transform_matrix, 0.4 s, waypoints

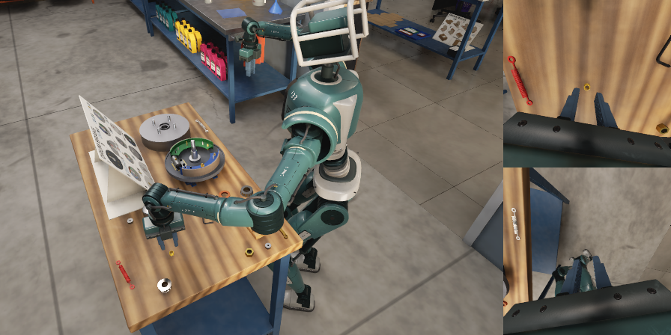R 385 -358 204, -1 1 -100, -33 -95 -1, 22. L 400 525 57, 0 -1 -100, -83 -56 0, 29. Base. Camera -8 1081 947, 19 -72 -67, -96 -26 1
right matrix: 0.945 -0.327 -0.009 0.385 -0.327 -0.945 0.010 -0.358 -0.011 -0.007 -1.000 0.204; gripper: 0.022
left matrix: 0.561 -0.828 0.001 0.400 -0.828 -0.561 -0.005 0.525 0.005 0.002 -1.000 0.057; gripper: 0.029
base: 0.000 0.000 0.000

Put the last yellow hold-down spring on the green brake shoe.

right matrix: 0.945 -0.327 -0.009 0.385 -0.326 -0.945 0.010 -0.358 -0.012 -0.006 -1.000 0.204
left matrix: 0.561 -0.828 0.001 0.399 -0.828 -0.561 -0.005 0.526 0.005 0.002 -1.000 0.016
